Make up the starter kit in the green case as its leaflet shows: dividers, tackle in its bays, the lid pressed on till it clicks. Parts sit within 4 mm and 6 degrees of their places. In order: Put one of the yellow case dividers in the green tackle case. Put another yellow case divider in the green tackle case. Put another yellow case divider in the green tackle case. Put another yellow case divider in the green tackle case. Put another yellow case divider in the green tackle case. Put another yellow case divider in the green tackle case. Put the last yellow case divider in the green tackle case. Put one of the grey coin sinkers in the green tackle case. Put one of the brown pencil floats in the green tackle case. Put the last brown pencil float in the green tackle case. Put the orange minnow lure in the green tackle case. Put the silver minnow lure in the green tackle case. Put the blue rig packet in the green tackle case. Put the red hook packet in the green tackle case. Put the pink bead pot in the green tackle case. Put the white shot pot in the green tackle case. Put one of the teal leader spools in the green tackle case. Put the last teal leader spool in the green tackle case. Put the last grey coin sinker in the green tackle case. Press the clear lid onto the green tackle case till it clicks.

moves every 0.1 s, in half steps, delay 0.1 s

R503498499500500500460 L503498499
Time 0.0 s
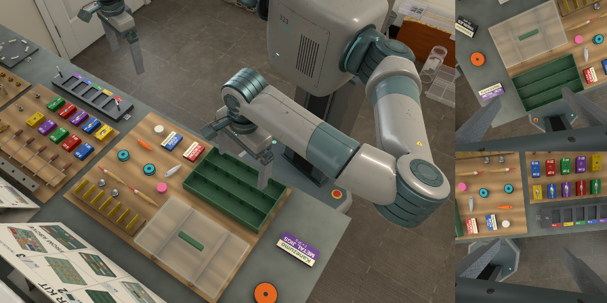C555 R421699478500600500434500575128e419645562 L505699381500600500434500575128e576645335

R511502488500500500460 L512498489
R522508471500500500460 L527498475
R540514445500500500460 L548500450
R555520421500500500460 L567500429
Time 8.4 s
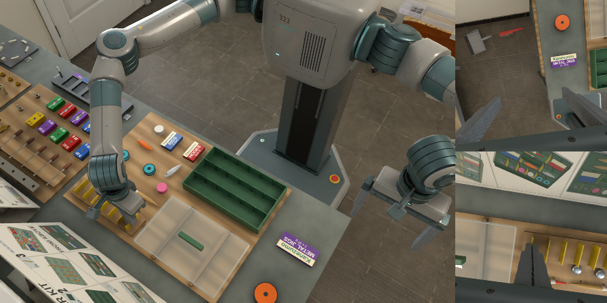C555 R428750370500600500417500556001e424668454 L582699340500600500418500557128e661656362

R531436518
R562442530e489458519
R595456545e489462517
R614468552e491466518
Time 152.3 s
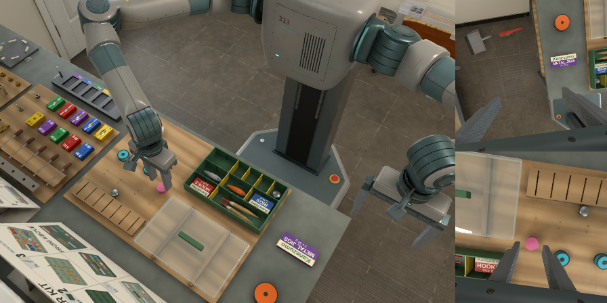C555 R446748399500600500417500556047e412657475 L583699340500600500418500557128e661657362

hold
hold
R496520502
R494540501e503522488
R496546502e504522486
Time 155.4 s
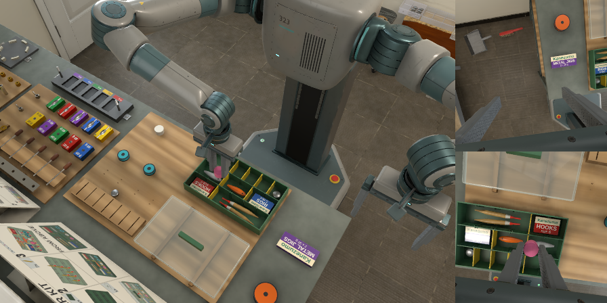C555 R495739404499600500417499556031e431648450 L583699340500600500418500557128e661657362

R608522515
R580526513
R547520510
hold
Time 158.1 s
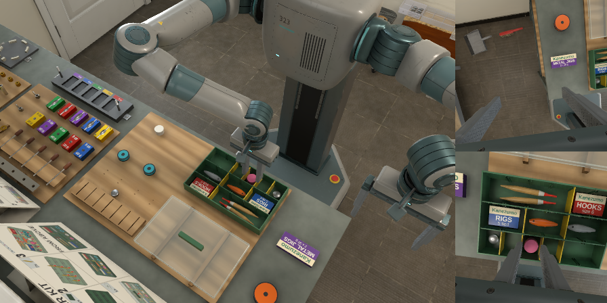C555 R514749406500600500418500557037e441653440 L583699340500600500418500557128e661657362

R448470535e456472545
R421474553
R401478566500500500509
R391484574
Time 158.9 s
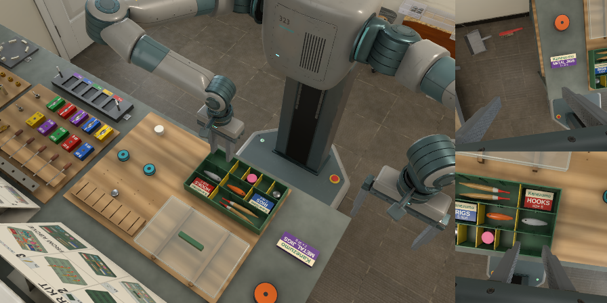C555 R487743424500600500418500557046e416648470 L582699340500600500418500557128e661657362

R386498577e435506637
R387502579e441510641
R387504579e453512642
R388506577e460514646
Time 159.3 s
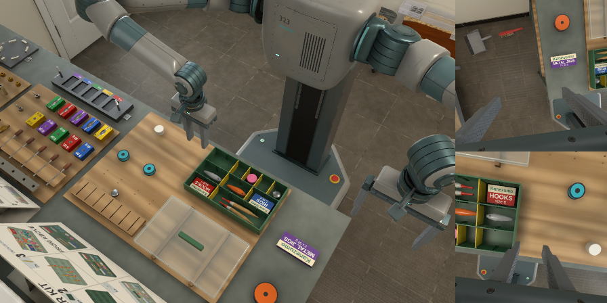C555 R468743436500600500418500557046e406650493 L582699340500600500418500557128e661657362

R387508576e467518649
R388512577e476522647
R394520571
R407528563
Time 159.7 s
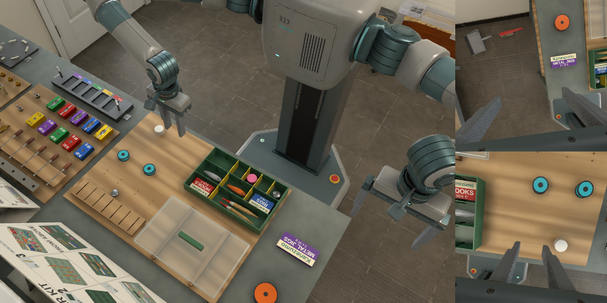C555 R447745450501600500418501557046e402653518 L582699341500600500418500557128e661657362

R430532547
R458530530
R483524515
hold
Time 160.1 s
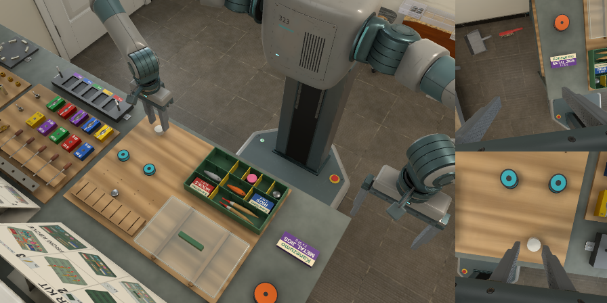C555 R438750456500600500418500557046e401658528 L582699341500600500418500557128e661657362

hold
hold
hold
R500508500
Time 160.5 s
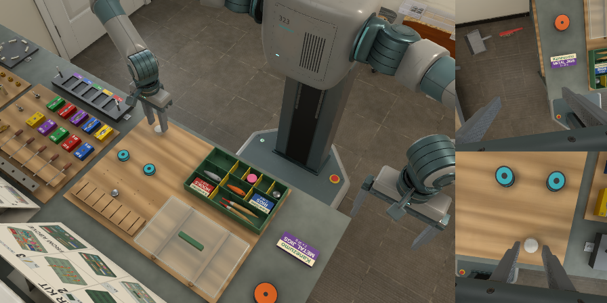C555 R438751456500600500418500557046e401658528 L582699341500600500418500557128e661657362

R498518499
R498522499
R500520500
R500514500
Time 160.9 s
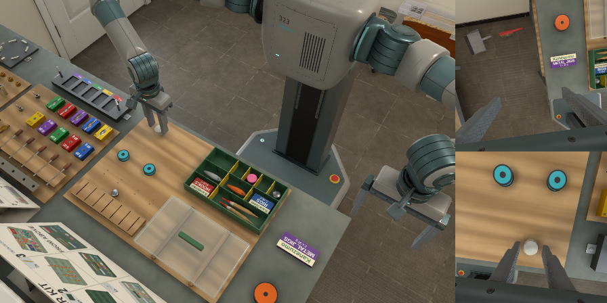C555 R437754456500600500418500557046e401659527 L582699341500600500418500557128e661657362

hold
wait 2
R501498503
hold
R501498503500500500482
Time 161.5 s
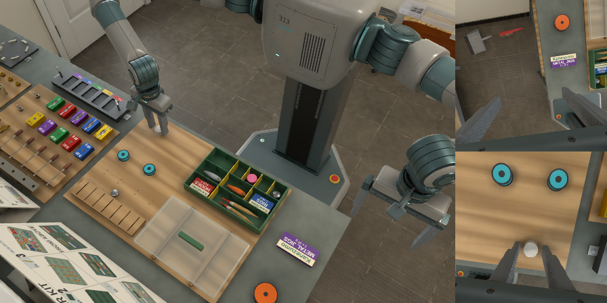C555 R437755456500600500418500557046e401660527 L582699341500600500418500557128e661657362

hold
hold
R502498501500500500495
R502490501
R502478501
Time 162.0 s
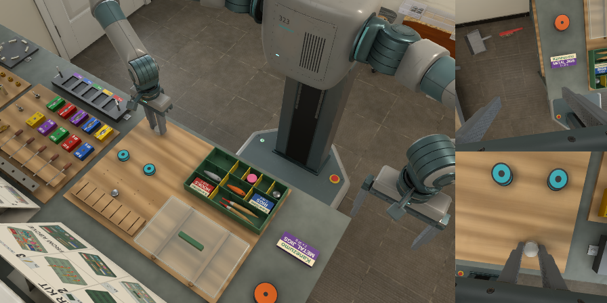C555 R437755456500600500418500557031e401660527 L582699341500600500418500557128e661657362

R501460503e502478508
R501442503e503470509
R514436493e504466491
R541440475e503464456
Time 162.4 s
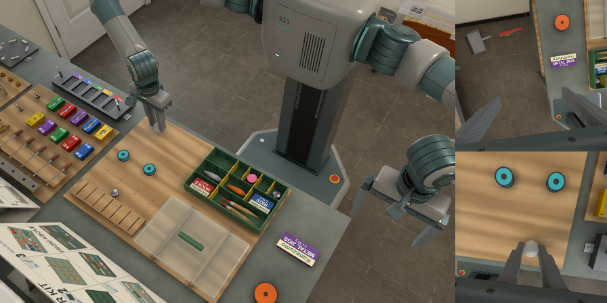C555 R438747455500600500418500557031e401656529 L582699341500600500418500557128e661657362

R571452456e505464414
R595464441e507462385
R608476433e514470365
R613484431e522476356
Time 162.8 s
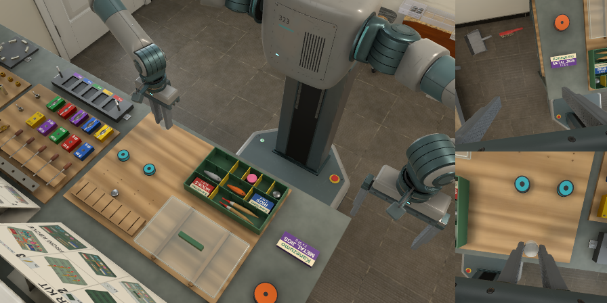C555 R451741447499600501418499557031e403650512 L582699340500600500418500557128e661657362

R614488430e531480353
R616492431e540482354
R616494428e549488355
R616498428e556490359
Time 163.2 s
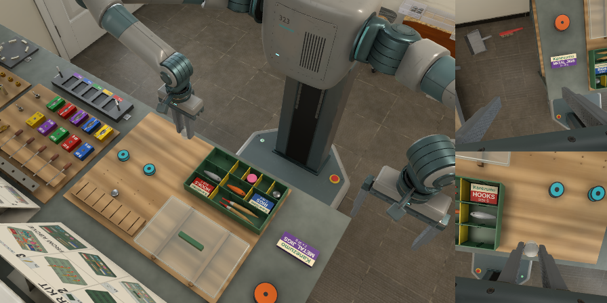C555 R467739436499600501418499557031e409646487 L582699340500600500418500557128e661657362

R616500428e566492361
R616504431
R614506430
R613510431
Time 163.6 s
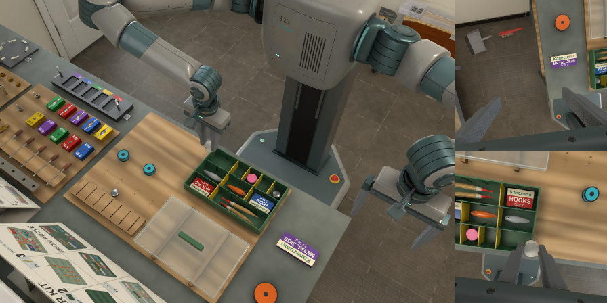C555 R487740424499600501418499557031e421645464 L583699340500600500418500557128e661657362

R602518438e576516397
R583524452
R554522469
R527514485
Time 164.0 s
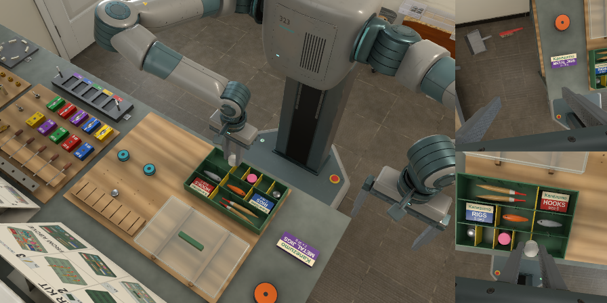C555 R503743413499600501418499557031e432648449 L583699340500600500418500557128e661657362

R511506495
hold
hold
hold
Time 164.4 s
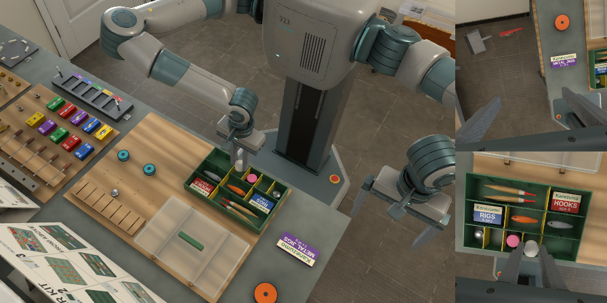C555 R505744412500600500418500557031e433649447 L582699341500600500418500557128e661657362

R501514503
R499528502
R498532503
R499524502
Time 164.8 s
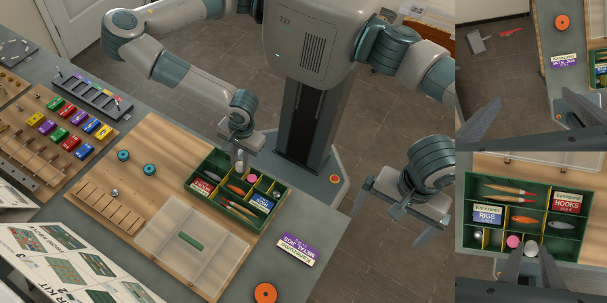C555 R505748412500600501418500557031e433651447 L583699340500600500418500557128e661657362

hold
hold
R499500504
hold
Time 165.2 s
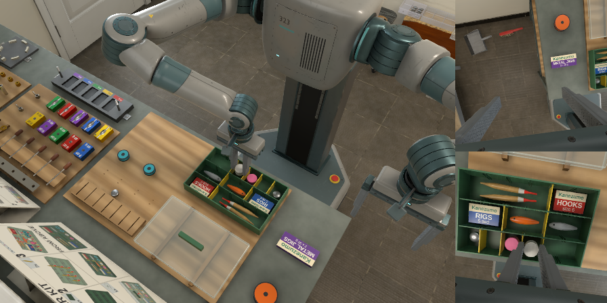C555 R505750412500600500418500557031e433653446 L583699340500600500418500557128e661657362

hold
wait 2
R501498503498500499510
R499498502498500499506
hold
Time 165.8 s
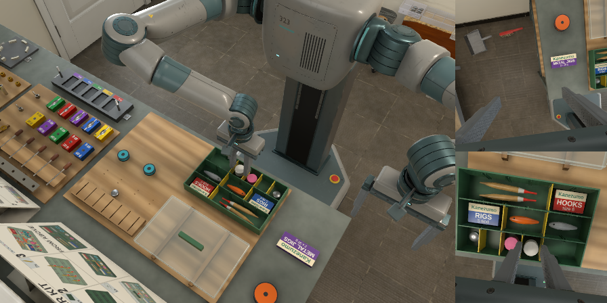C555 R505750412500600500418500557037e433653447 L583699340500600500418500557128e661657362

hold
R501498503
R501490503
R498482503
R479474503
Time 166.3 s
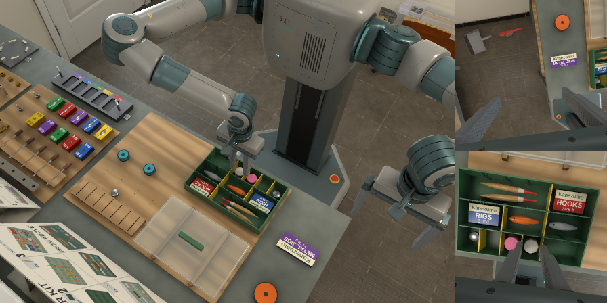C555 R505749412500600500418500557037e433652447 L583699340500600500418500557128e661657362

R455468506
R420470509e453476560
R390474510500500500515e435482582
R370482511e429490595
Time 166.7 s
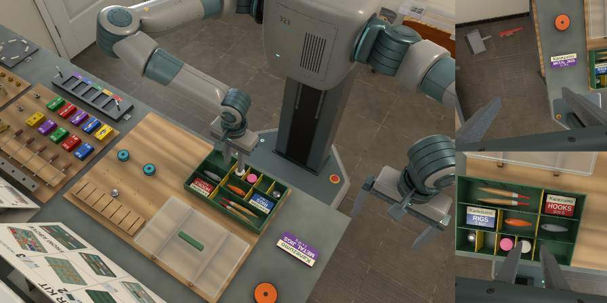C555 R496745413500600500418500557037e426648456 L583699340500600500418500557128e661657362

R361488513
R360494512
R360496512
R359500514
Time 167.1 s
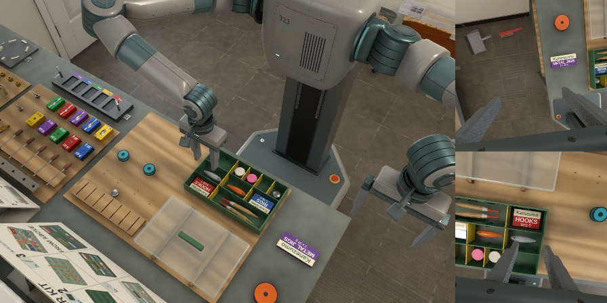C555 R471743414501600500418501557052e414649473 L582699340500600500418500557128e661657362

R359504514e459508586
R359510514
R361514513
R376524513
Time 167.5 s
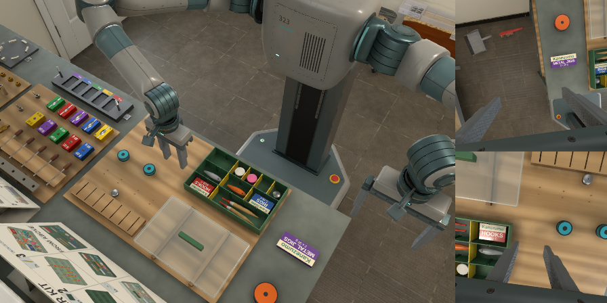C555 R448744416501600500418501557052e408651487 L583699340500600500418500557128e661657362

R396534512
R432540508
R466540504
R489528502
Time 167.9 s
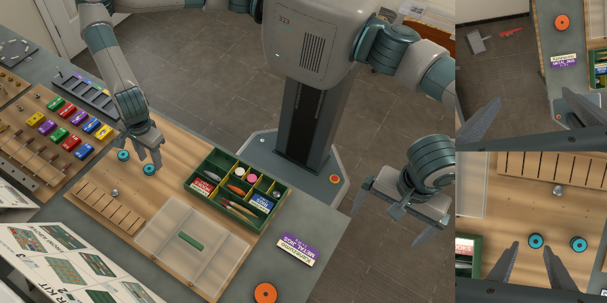C555 R434750417501600500418501557052e405656493 L582699341500600500418500557128e661657362

hold
hold
hold
hold
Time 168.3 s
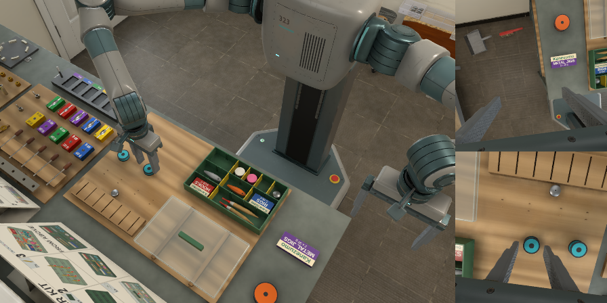C555 R434752417500600500418500557052e405657493 L582699340500600500418500557128e661657362

R497508501
R497518501
R497522501
R499520502
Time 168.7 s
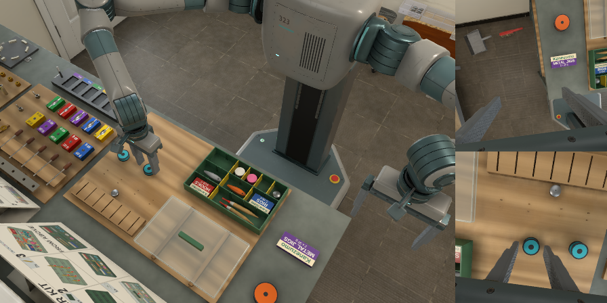C555 R433755417500600500418500557052e405659492 L582699340500600500418500557128e661657362

hold
R501506503
hold
hold
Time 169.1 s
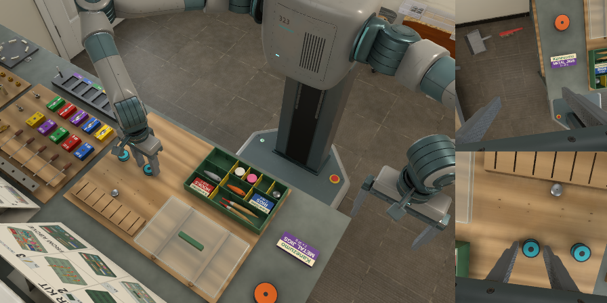C555 R434756417500600500418500557052e405660492 L582699340500600500418500557128e661657362

hold
R501498503500500500482
hold
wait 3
R499498502500500500495
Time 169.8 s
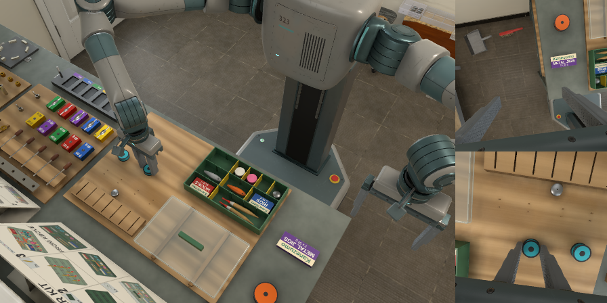C555 R434756417500600500418500557037e405660492 L582699340500600500418500557128e661657362

R499496502
R499484502
R501470503e502480501
R501450503
R506436502
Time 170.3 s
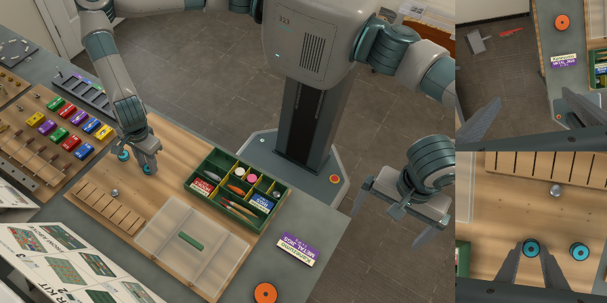C555 R433754417500600500418500557037e405657493 L582699340500600500418500557128e661657362

R530434506504500505500
R561440510507500512500
R592454514513500521500
R613466515518500527500e553448389
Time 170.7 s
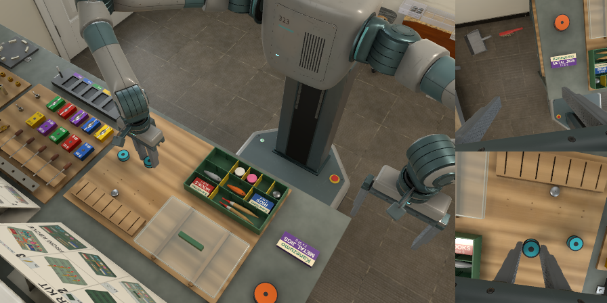C555 R441743418495600503418494557037e408650488 L582699341500600500418500557128e661657362

R623476517522500529500e572450363
R626482520523500530500e590454351
R627490522522500532500
R625494521522500532500
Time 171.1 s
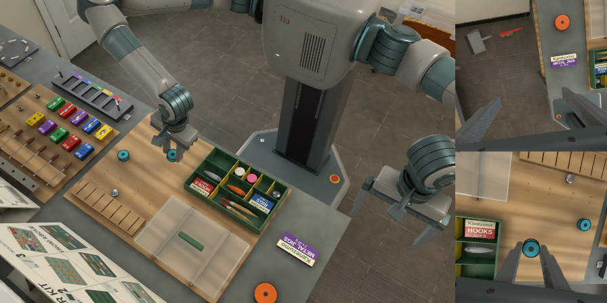C555 R460740420480597514420476555037e421642465 L583699340500600500418500557128e661657362

R628500521522500532500
R622508519522500532500
R601516517518500527500
R575522514514500519500
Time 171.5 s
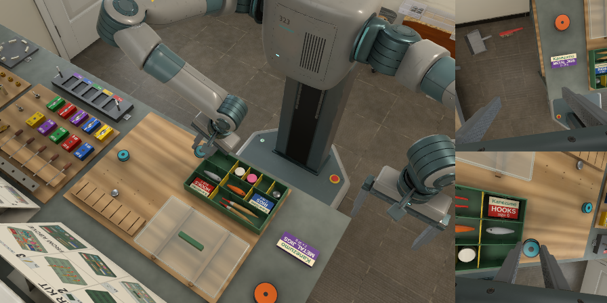C555 R480740423462589526427454551037e443642441 L583699340500600500418500557128e661657362

R544518510508500510500
R520512506504500505500
hold
hold
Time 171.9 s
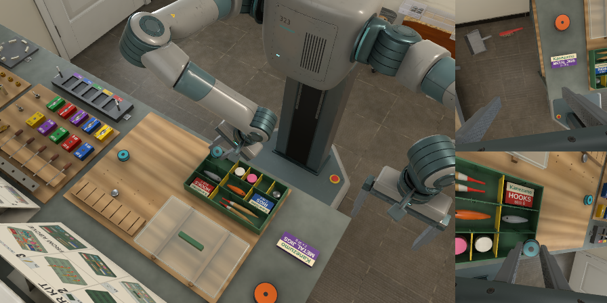C555 R488743424456585530430447548037e450644435 L582699340500600500418500557128e660657362

R501498503
hold
R501508503
R501524503
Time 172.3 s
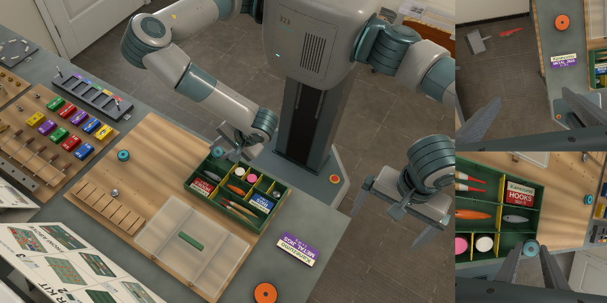C555 R488743424456585530430447548037e450645435 L583699340500600500418500557128e661657362

R501540503
R501548503e509530487
R499544502e508528488
R501532503
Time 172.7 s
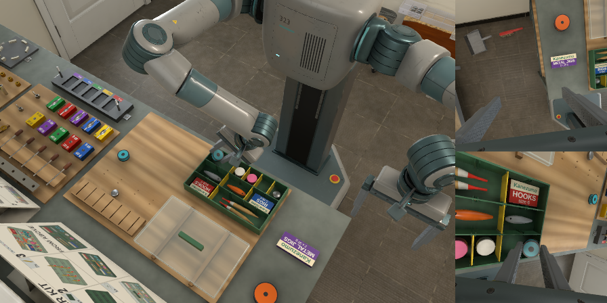C555 R488750424456585530430447548037e451649433 L583699340500600500418500557128e661657362

R501520503
hold
R499502502
hold
